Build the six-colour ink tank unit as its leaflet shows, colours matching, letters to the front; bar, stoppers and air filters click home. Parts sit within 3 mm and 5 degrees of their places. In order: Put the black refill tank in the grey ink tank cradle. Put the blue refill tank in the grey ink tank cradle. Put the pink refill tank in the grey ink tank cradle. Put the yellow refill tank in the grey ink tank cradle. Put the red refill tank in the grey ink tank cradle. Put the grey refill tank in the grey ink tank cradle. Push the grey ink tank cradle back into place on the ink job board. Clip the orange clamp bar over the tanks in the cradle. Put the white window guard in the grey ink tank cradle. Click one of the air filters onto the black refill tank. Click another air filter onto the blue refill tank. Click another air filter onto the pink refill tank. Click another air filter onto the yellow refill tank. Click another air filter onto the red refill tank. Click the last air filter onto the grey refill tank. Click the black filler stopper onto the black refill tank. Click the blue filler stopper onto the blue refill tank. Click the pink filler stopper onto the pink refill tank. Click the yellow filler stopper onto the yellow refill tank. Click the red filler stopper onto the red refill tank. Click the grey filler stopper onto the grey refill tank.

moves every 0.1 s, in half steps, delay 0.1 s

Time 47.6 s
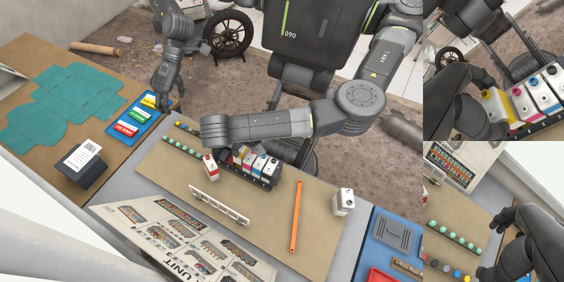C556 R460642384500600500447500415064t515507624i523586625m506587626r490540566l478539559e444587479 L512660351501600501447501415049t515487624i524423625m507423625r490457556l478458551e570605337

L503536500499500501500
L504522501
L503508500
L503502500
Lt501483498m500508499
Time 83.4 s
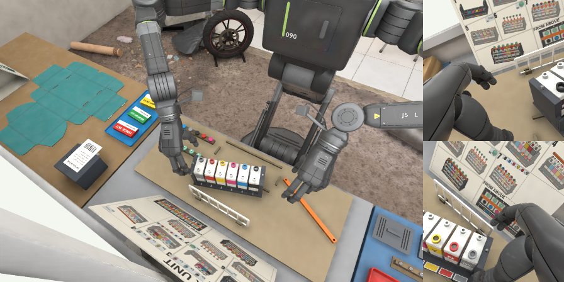C556 R473657340534594499476507403078t515500624i524593626m507593626r490541565l479539560e445593440 L541659320470596501538510592078t515500625i523407625m507407625r490460566l479461558e637589323

R501512504 L428490533523480494500l500500501e401488495
R504504504500500500500 L461504520514488497500e442502499
L487512507e475508500
R503498500 L503510500
L504502499
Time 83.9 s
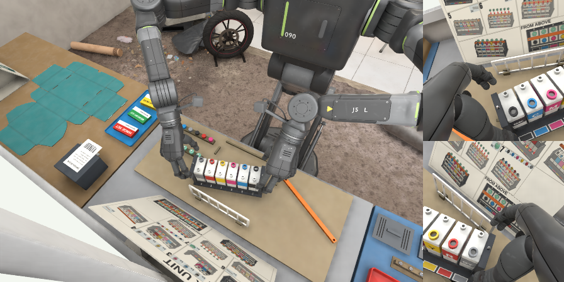C556 R473661340534594499477507403078t515500624i524593626m507593626r490541565l479539560e446594439 L526659328474596514523493597078t515500625i523407625m507407625r490460566l479461560e616586322

hold
hold
R500508503t500502500i500498500m499498500 L501510501t500499499i500502500m500502500
R501518504t500505500 L501520501t500497500i500503500
R503524503t500518500i500492500m500492499r500500498l500500498 L501526501t500485501i500509501m499509500r500499498l500499498
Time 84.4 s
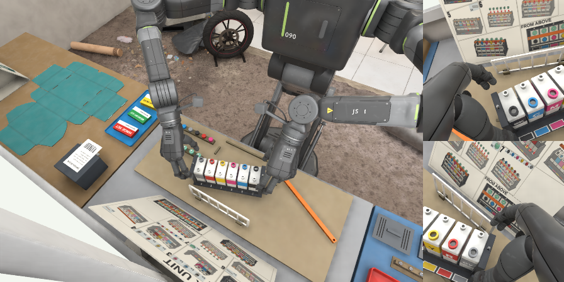C556 R473661340534594499477507403078t515500624i524593626m507593626r490541565l479539560e446594439 L526660328474596513524493597077t515500625i523407625m507407625r490460566l479461560e616587321

R503524503t500503500i500499500m500498499r500499501l500500499 L503526503t500496500i500502500m500502500r500499500l501500500
R503520503t500496500m500501500l500500501 L503520503t500502499i500498500m500499500r500500501
R503514503t500492500l500500501 L503514503l500500501
R503508500t500495500 L501508501t500504500
Rt500499500 L501504501
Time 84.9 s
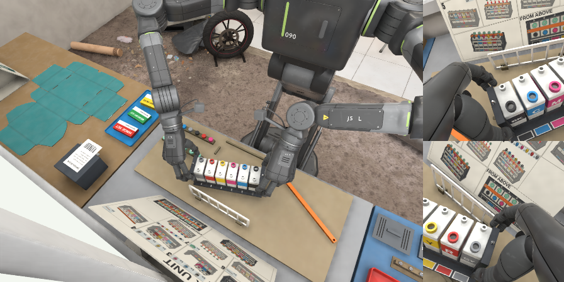C556 R473667341534594499477507403072t515504625i524590626m506591625r490540566l479539560e446597439 L526666328474596513524493597071t515496624i523410625m506410625r490460566l479461559e615591321

R501500501
hold
hold
hold
Rt500504500i500495500m500495500 Lt500495500i500505500m500506500
Rt500509500i500490500m500489500 Lt500489500i500511500m500511500
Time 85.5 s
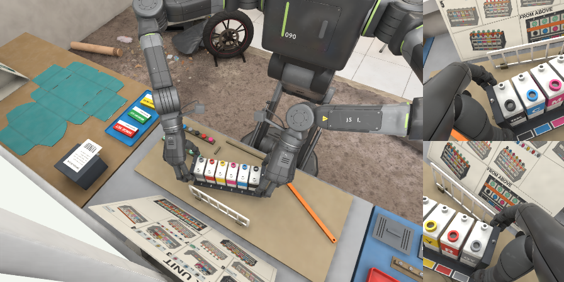C556 R473668341534594499477507403073t515503625i524591626m506591626r490540566l478539560e446598438 L526667328474596513524493597073t515498625i523409625m506410625r490460566l479461560e615592321

Rt500510500i500490500 Lt500493500i500506500m500506500
Rt500508500i500496500m500495500 Lt500494500r500500499l500500499
Rt500503500i500499500m500498499 Lt501486499i500504500m500506499r500500497l500500497
R503496503t500513499i499494499m500493498r500501498l501500498 Lt501476497i499510499m500511498l501500497
Rt501523497i499489499m500488497r500500497 Lt502476497i499511499m500512498r500500497
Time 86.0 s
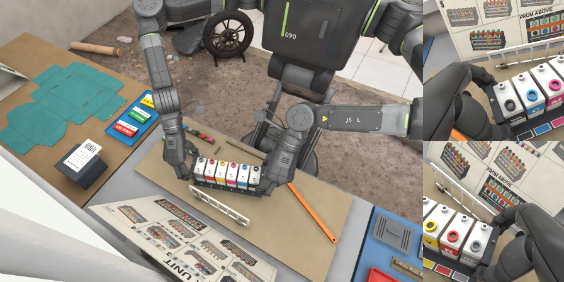C556 R473668341534594499477507403060t515509625i524584626m506583626r490540566l478539560e446598438 L526667328474596513524493597059t515490625i524416625m506416625r490460565l478461558e615592321

Rt501525497i499487499m500487498r500500497l501500497 Lt502474496i499514499m499516497r500500497l501499498
Rt501526495i499485498m500485497r500500497 Lt502474496l501499498
Rr500500497l501500497 Lm500516497r500500497l500500498
Rr500500497 Lt503473496i498510499r500500497l500500498
Rt501526496r500500497l500500498
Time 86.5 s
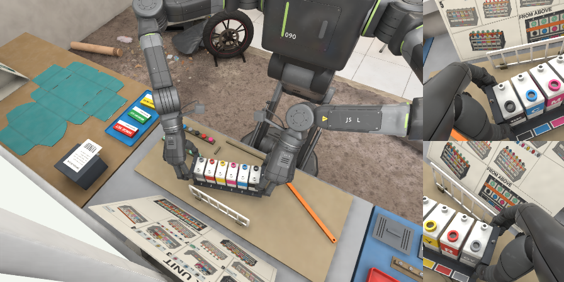C556 R473668341534594499476507403057t515510624i524582625m506582625r490540562l479539555e446598439 L526667328474596513524493597056t514489624i525420625m506416625r491460560l479460554e615592321

Rr500501497l500500498 Lt503473495r499499497l500499498
hold
Ri498486499r500501498l500501498
R501494501 L506498500r500499499l500499499
hold
Rr500501499l500501499 Lt503474496i498509499m500515497r500498499
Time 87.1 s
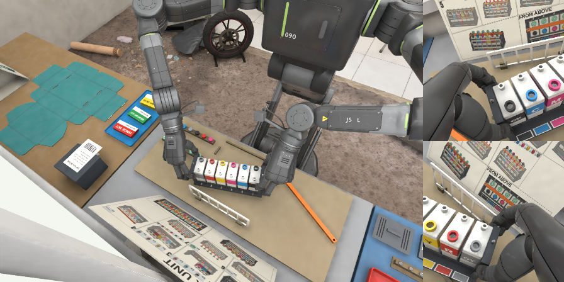C556 R473668341534594499476507403057t515510624i524583625m506582625r490541558l479540552e446598439 L526667328474596513524493597056t515489624i525420625m506416625r490459557l478459552e615592321

Lt503476496i498508499
Ri498485498m501489498l500501499 Lt503477497m500514498
R503494503t501525496r499501499 L504496501t502478497i498507499m500513498
R504490504 L504492501499498501500t502479497
R504484507497500503500 L504488504497498503500
R507478513494502503500e496484516 L507482507496500504500t503478497
R513478518494504503500t500524496r500501500e496482516 L511480508494504503500
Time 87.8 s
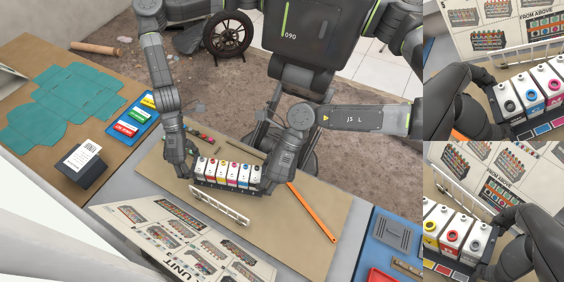C556 R474667341533594498476506403056t516511624i524583626m505580625r490542556l478541551e445597439 L526666328473596513524494597056t515489624i525420625m506416625r490457556l478458551e615592321

R520482525497508503500 L517484508494508503500t503476497i498509499m500515497
R526492534499512501500 L520492508497510503500e521490501
R530492538499514501500m501490498 L521494507499514501500e530494501
R534496542499516501500t500523497i498486498 L524496507499516501500t503474496e531496503
R537496545499518501500 L526498508499518501500
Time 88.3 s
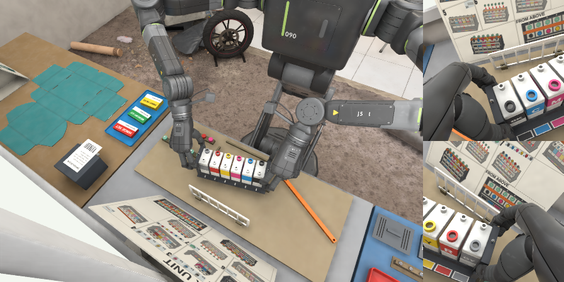C556 R478664347531595492469502405056t516510624i524583625m506580625r490543556l478541551e444594445 L529664330472595512531498595056t515490624i524420625m506417625r490457556l478458551e621590321

R537496545500518500500 L523496508499518501500t504473496i497509499m500515497
R536496541500516500500 L523496508499516501500
R533498538500516500500 L521496507499516501500
R530498532499514501500t500525496i498485498m501489498 L518498507499514501500
R526498528497510500500 L514498506499510501500
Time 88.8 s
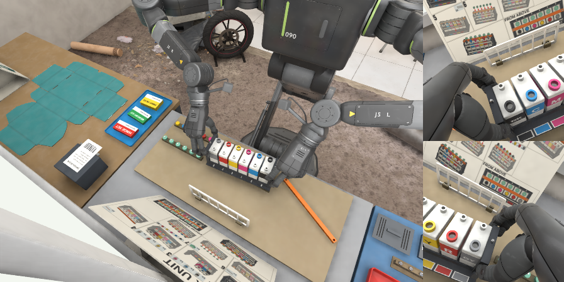C556 R488664358528595486452501412056t516510624i524583625m506580625r490543556l478541551e443598451 L535664333474595515548499588056t515489624i524420625m506417625r490457556l478458551e630590322

R521502524500508500500 L511502506499508501500
R516502518500506500500 L510504504500506500500
R511502511 L509502503
R506500508 L506500503
R503498506
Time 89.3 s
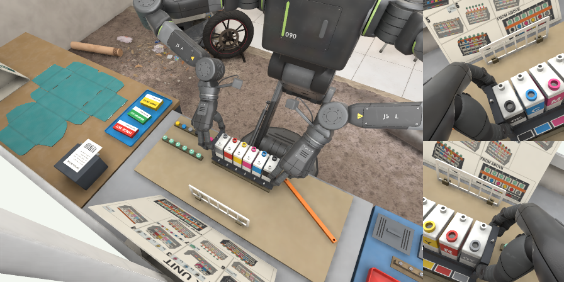C556 R492665363526595483446500416056t516511624i525583625m506580625r490543556l478541551e443601451 L538666334475595517554500584056t515489624i524420625m506417625r490457556l478458551e633590323

hold
hold
hold
R500498503501500499500 L500496497
R500500503500500497500e501492499 L499496496500500500500
R500500503499500499500e500496503
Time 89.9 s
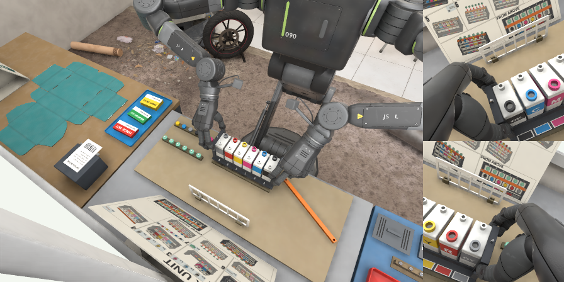C556 R492666363526595483445501416056t516511624i525583625m506580625r490543556l478541551e443601451 L538666334475595517555500584056t515489624i524420625m506417625r490457556l478458551e634591322

R500500503e500500503 L500498500
R500502503 L500502500
R500504503 L501504499
R501504501t499524496i497485498 L501504499
R501506501 L503504500
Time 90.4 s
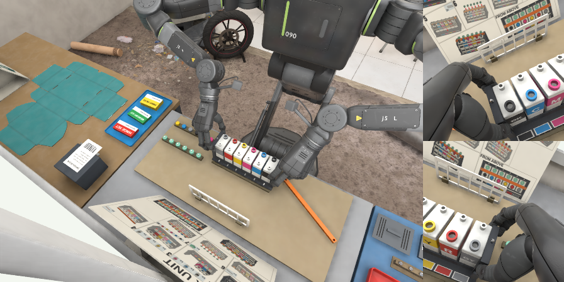C556 R492667363527595483445500416056t516511624i525583625m506580625r490543556l478541551e443602451 L538667334475595517555500583056t515489624i524420625m506417625r490457556l478458551e633591322

R503508503 L503506500
R501508504 L503508500
R501498501500500500500t499524496i498483498 L501498501500500500500
R503496503 Li498511498m500516496
hold
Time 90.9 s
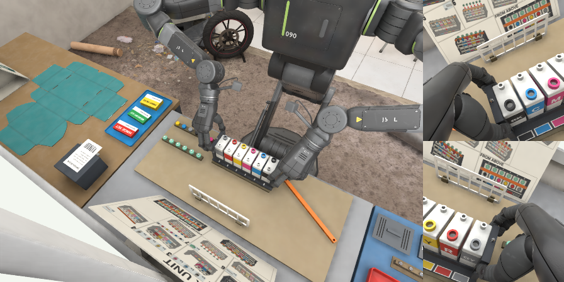C556 R492668363527595483445501417056t516511624i524584625m506581625r490543556l478541551e443602451 L538668334476595518556499583056t516489624i524420625m506417625r490457556l478458551e633592322

hold
hold
hold
R500498503500498500500 L501498501499496501500
R500496500501498499500 L500496497500496500500
R499496499504500499500 L499496496501498499500
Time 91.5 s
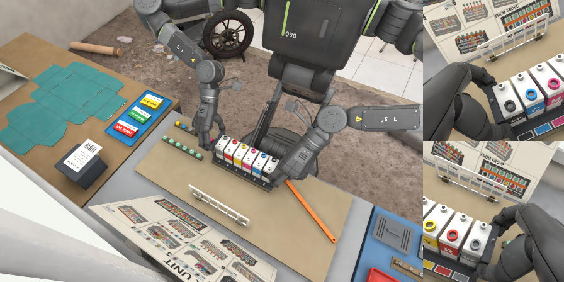C556 R492668363527595483445501416056t516511624i524584625m506581625r490543556l478541551e443602451 L538668334475595518555499583055t515489624i524421625m506417625r490457556l478458551e633592322

L499496496
R500496500 L500496497
R500498503t498523496 L501498499
R501500504497498500500 L501500499
R501502504 L501502501497498503500
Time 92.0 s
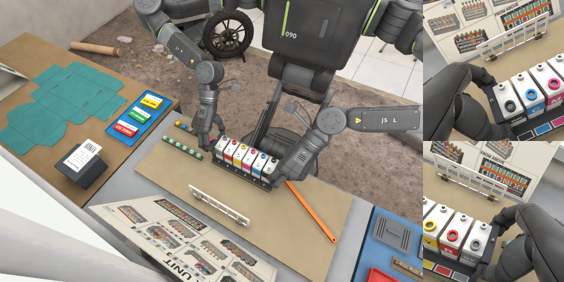C556 R492668363527595485445503417056t515511624i524584625m506581625r490543556l478541551e443601450 L538668333477595519555497583055t516490625i524421625m506417625r490457556l478458551e633591322

R503502506496500501500 L503500503t503472495i497509499m501515497
R503500506 L503500503497498503500
R504500504
R503498503500498500500 L503498500
L501498499499498501500
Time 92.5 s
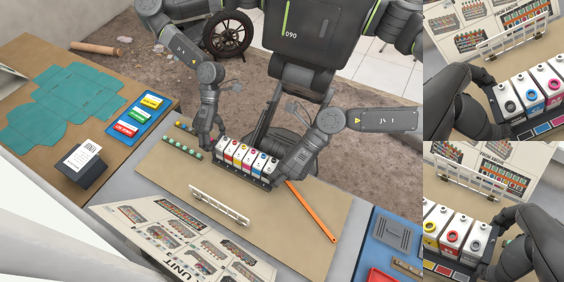C556 R492669363526595482445500417056t515511624i524584625m506581625r490543556l478541551e443603451 L538669334475595517555499583056t515490624i524421625m507417625r490457556l478458551e633593322

Rt499522497i497484498m502489498 Lt503473496
hold
Rt499516498i498489499m501492498 L501498499t502481498i498506500m500510498
R501498501t500505500i500497500m500498500 Lt500494500i499502500m500503500
Rt500499500i500501500m500501500 Lt500501500i500499500m500499500
Rt500499500i500501500m500502500 Lt500501500i500498500m500498500
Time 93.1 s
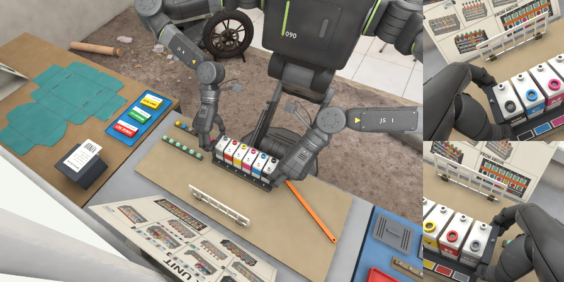C556 R492669363526595482445500417057t515510624i524584625m506581625r490543556l478541551e443603451 L538669334475595517555500583057t515491625i524421625m506417625r490457556l478458551e633593322

Rt500499500i500502500m500502500 Lt500501500i500498500m500498500
Rt500498500i500502500m500503500 Lt500501500i500497500m500498500
Rt500494500i500506500m500507500r500499502l500499501 Lt500505500i499492500m500494500r500501502l500501501
Rt500492500i500508500m501512500r500498503l500499504 Lt500508500i499487500m500492500r500501504l501502503
Ri500505500m501509500r500497504l500499503 Lt500506500i499491500m500495500r500501503l501503504
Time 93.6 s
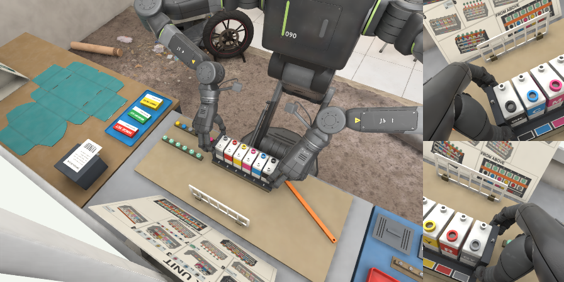C556 R492669363527595483445500416065t515507624i524588625m506585625r490543557l478541551e443603451 L538669333475595517555500584065t515494625i524416625m506413625r490458556l478458551e633593322

Rt500497500i500501500m501504500r500499506l501499505 Lt500502500m500498500r500501506l501501505
Rm500499500l501500503 Li500501500
Rr500500504l500500503 Lt500499500r500501505l500500503
Rl500500502 Lr500500502
Rt500501500r500500502 Lr500500502l500500502
